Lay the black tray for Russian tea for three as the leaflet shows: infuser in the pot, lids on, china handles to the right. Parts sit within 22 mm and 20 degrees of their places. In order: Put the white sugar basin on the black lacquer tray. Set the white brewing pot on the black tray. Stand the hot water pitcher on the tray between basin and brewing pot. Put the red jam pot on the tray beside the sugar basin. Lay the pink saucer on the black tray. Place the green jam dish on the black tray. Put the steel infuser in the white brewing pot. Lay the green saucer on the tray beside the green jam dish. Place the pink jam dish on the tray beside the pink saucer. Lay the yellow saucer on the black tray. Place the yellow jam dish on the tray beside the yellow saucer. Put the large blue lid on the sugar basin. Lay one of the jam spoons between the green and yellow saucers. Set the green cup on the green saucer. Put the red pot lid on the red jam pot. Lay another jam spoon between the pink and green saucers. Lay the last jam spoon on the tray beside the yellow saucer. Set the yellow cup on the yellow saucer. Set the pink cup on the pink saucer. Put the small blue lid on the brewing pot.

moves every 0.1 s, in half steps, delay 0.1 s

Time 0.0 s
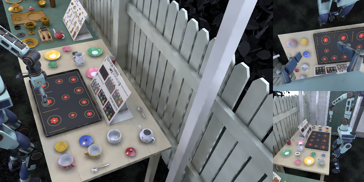C545 R385782508499600500445499583138e311668526

hold
B501498499
B505493496
B510486491
B514479487
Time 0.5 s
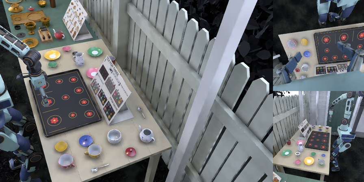C545 R387782505500600500446500584138e314668525

B518473484
B520469482
B522466481
B522466480
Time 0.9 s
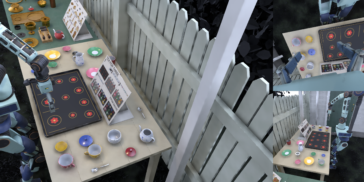C545 R399782496499600500450500586138e324668520

B522467480
B520470482
B517474485
B513479488
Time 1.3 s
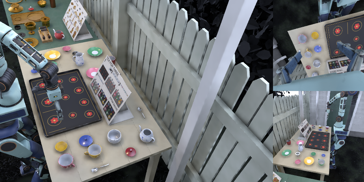C545 R412782484499600500455499589138e340668512

B509486492
B505494496
hold
hold
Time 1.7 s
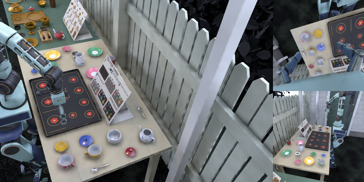C545 R417782479499600500456499590138e347668507

hold
hold
hold
hold
E511498
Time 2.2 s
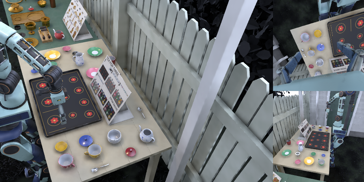C545 R417782479499600500456500590138e346668508

E533494
E554491
E560490
E545492
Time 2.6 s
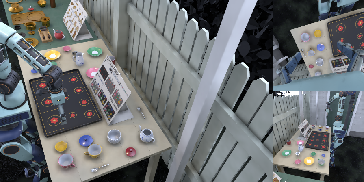C545 R417782479499600500456500590138e347668508

hold
hold
hold
hold
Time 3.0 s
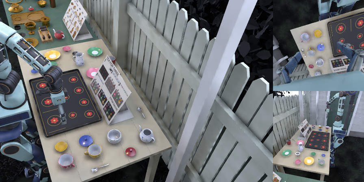C545 R417782479499600500456500590138e347668508

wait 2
R506508501
R514516503
R530528508500502500500
R546540511500506500474
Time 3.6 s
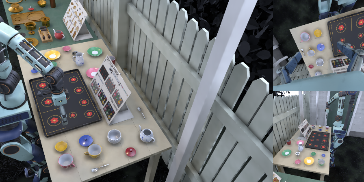C545 R420785480499600500457499590138e352668507

R565552516500508500500
R582562520500508500500
R591566524501508498500
R595570524501510498500
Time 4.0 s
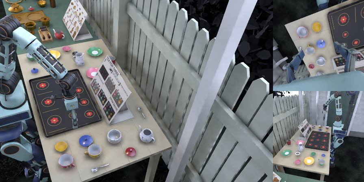C545 R437798484498600500463499593112e373673507

R596572522499512497500
R596574522499514497500
R595574524501514498500
R595576524501512498500
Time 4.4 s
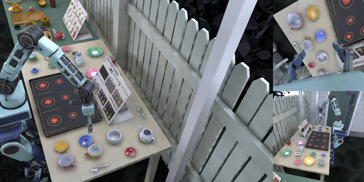C545 R457814489498600500472499596112e396685508

R597576525500512496500
R595572524500512496500
R591568522499510497500
R586566520501510498500
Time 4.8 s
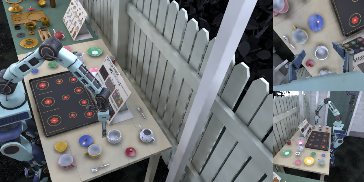C545 R477830494498600500480499598112e414703511

R572556517502508496500
R555542511500504496500
R539526508500502496500
R524516505
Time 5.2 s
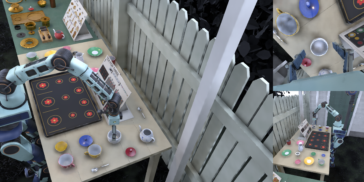C545 R489839497498600501484499599112e422714511

R512508503
hold
R500498500
hold
